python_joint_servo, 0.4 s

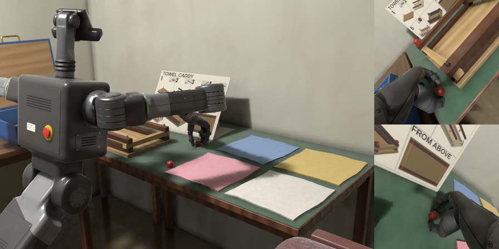R joints 100 29 -105 96 -129 74 -88, 594 -114 781, 0 0 -100, 97 -26 0, 37, tips 15 21 124, 24 72 125, 6 73 125, -10 40 67, -21 39 59. L joints 75 105 -85 121 87 -34 -3, 372 428 781, 0 0 -100, -94 34 0, 36, tips 15 -21 124, 24 -72 125, 6 -72 125, -10 -40 66, -22 -39 60. Torso joints 181. Base. Camera -674 -1133 1349, 73 62 -29, 64 -77 -3
right.servo_j([1.753, 0.504, -1.827, 1.669, -2.251, 1.284, -1.529])
right.gripper.move(0.037)
right.move_thumb(0.015, 0.021, 0.124)
right.move_index(0.024, 0.072, 0.125)
right.move_middle(0.006, 0.073, 0.125)
right.move_ring(-0.010, 0.040, 0.067)
right.move_little(-0.021, 0.039, 0.059)
left.servo_j([1.306, 1.825, -1.485, 2.120, 1.517, -0.588, -0.052])
left.gripper.move(0.036)
left.move_thumb(0.015, -0.021, 0.124)
left.move_index(0.024, -0.072, 0.125)
left.move_middle(0.006, -0.072, 0.125)
left.move_ring(-0.010, -0.040, 0.066)
left.move_little(-0.022, -0.039, 0.060)
torso.move(0.181)
base.move(0.000, 0.000, 0.000)

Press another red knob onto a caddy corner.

right.servo_j([1.753, 0.504, -1.827, 1.668, -2.250, 1.284, -1.530])
right.gripper.move(0.024)
right.move_thumb(0.015, 0.028, 0.124)
right.move_index(0.024, 0.065, 0.125)
right.move_middle(0.006, 0.064, 0.125)
right.move_ring(-0.010, 0.040, 0.066)
left.gripper.move(0.022)
left.move_thumb(0.015, -0.029, 0.124)
left.move_index(0.024, -0.063, 0.125)
left.move_middle(0.006, -0.064, 0.125)
left.move_ring(-0.010, -0.040, 0.065)
left.move_little(-0.021, -0.039, 0.060)
